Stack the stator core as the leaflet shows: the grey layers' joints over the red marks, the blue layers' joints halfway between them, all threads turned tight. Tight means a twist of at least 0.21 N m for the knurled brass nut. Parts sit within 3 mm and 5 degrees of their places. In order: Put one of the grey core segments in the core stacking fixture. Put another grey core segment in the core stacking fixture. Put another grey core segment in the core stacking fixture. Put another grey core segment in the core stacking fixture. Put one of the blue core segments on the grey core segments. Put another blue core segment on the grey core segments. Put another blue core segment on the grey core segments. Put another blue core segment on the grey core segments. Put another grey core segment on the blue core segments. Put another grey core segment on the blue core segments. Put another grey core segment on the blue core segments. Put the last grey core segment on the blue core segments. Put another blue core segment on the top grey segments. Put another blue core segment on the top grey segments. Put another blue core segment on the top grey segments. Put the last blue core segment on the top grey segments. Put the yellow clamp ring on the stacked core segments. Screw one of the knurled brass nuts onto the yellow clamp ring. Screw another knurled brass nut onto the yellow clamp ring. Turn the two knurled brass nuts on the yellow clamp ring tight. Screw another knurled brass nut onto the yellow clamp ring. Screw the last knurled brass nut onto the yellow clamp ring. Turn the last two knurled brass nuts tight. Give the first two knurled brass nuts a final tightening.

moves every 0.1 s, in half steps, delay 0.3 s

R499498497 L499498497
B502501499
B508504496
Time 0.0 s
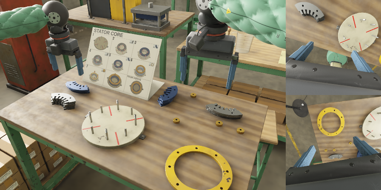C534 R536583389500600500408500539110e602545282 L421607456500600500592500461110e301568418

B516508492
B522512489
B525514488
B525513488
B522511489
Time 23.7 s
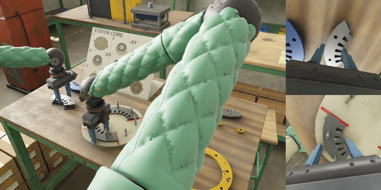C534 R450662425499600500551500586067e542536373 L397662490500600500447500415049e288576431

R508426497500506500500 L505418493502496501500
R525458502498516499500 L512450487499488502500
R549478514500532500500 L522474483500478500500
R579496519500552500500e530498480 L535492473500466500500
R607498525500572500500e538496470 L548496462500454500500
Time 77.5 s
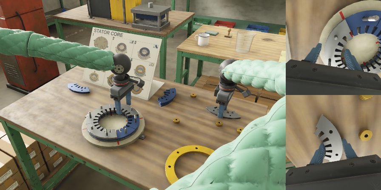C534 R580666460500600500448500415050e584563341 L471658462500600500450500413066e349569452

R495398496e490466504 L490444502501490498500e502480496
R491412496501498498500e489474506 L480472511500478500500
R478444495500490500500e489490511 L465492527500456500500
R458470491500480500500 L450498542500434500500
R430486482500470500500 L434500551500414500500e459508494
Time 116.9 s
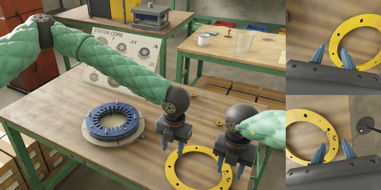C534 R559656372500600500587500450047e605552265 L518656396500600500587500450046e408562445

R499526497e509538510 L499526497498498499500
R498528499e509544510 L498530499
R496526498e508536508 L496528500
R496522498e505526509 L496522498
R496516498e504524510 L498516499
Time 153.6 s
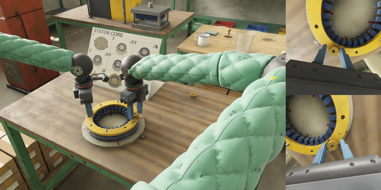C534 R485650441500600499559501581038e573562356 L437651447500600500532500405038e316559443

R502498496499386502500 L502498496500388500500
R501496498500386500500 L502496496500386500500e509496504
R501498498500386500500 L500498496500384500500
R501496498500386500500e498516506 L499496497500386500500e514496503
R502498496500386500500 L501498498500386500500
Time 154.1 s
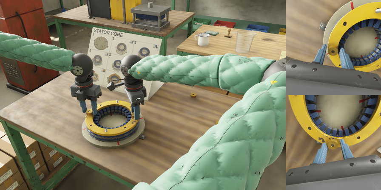C534 R485650441500600499471501596038e573565356 L437651447500600500594500467038e316558443

R502496496502386501500 L501496498500386500500e509500504
R501498498500388500500 L502496496500388500500e509498504
R501498498500398500500 L502496496500398500500
R499498497500414500478e495512507 L502496496500414500478e511498505
R501496498500448500500 L501498498500450500500
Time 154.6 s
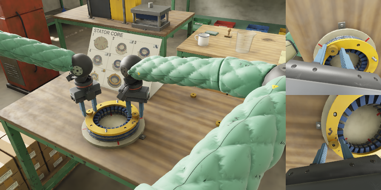C534 R485650441501600500401501516038e574568355 L437651447500600499570500571038e317557442

R501496498500486500500 L501496498502486501500
R504496500500528500500 L501498498502526501500
R505496498500556500500 L502498501500556500500
R505496498500584500500e493500506 L502498501500584500500e508508506
R503496497500602500500 L502498501501602498500
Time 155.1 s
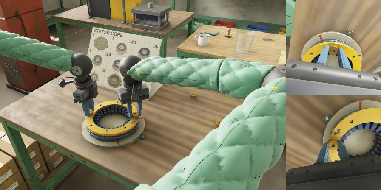C534 R484651441501600500405501468026e574569356 L437650447500600500530500595027e317555442

R503496497500612500500 L502498501503612499500e507512505
R503496497500616500500 L502498501503616499500
R503496497500618500500e492496508 L502498501503618499500e508512506
R501496498500614500500 L502498501501614498500
R501496498500616500500 L502498501501616498500e507512505
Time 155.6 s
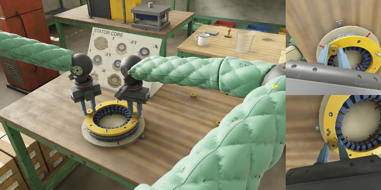C534 R485651441500600499412501548025e574568356 L437651446500600499590500543026e317557442

R501496498500616500500 L502498501500618500500
R500496500500616500500e490494509 L502498501500618500500e508510506
R500496500500614500500 L502498501501616498500
R499496502500616500500 L502498501501616498500e507510505
R499496502500616500500 L502498501501614498500
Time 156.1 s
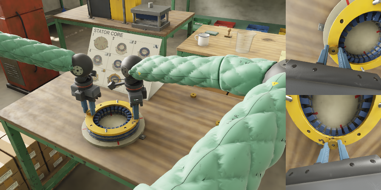C534 R485651440500600499485501599025e574565355 L437651447499600499589500455026e316558443

R501496503500614500500e490492509 L502498501500614500500e508506506
R500496504500614500500 L502498501500616500500
R500496504500614500500 L502498501500616500500e507508505
R500496504503614499500 L502498501500616500500
R502496505503614499500e491490507 L502498501500616500500e507508505
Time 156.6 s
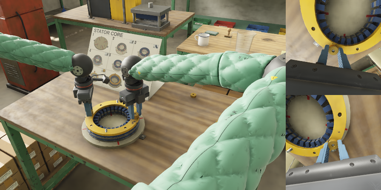C534 R485651440499600499576501564025e573562356 L437651447499600500508500400026e316560443

R502496505503616499500 L502498501501616498500
R504496506503618499500 L502498501501616498500e507506503
R504496506503614499500 L502498501503614499500
R504496506502614496500e485482509 L502498501503616499500e507506505
R505496504502614496500 L502498501502614501500
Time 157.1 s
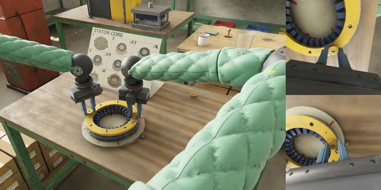C534 R484651440498600499591501459025e572558356 L437651447500600500414500450026e316561443

R507496505501616498500 L502498501500616500500e505508504
R507496505501616498500 L502498501501616498500
R507496503501604498500e485482511 L502498501501606498500e504508502
R507496503502588496500 L500498500501588498500
R508496501502560496500 L502498501500560500500
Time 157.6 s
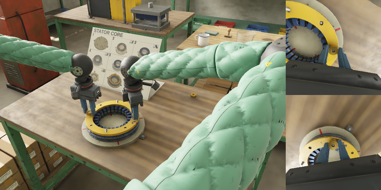C534 R484651440499600500513500401025e570553356 L437651447500600500412500547026e316562443

R506496500501530498500 L502498501502530501500
hold
hold
R506496500 L502496496500500500500
hold
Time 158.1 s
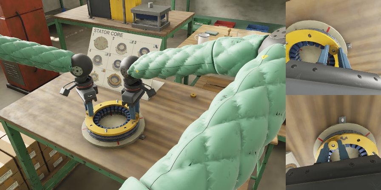C534 R484651440500600500460500408025e568549357 L437651447500600500449500586026e315563443

hold
hold
R508496501501470498513 L501498498500472500512
R511496500501436498500 L500498500500438500500
R511496500503410499500 L500498500500412500500e507502503
R503498497503396499500 L501498498502396501500
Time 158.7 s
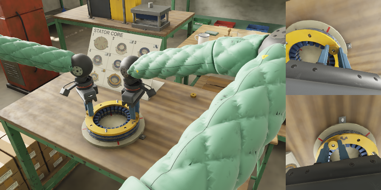C534 R484651440500600500460500408025e568549357 L437651447500600500448500586026e315563443

R499496497501388498500e501526509 L499496497502388501500e507498503
R497496497501388498500 L499498497500388500500
R497496497500388500500 L499496497500388500500e511500505
R501498498500388500500 L502498496500388500500
R501498498500386500500e502526505 L502496496500386500500e516498504
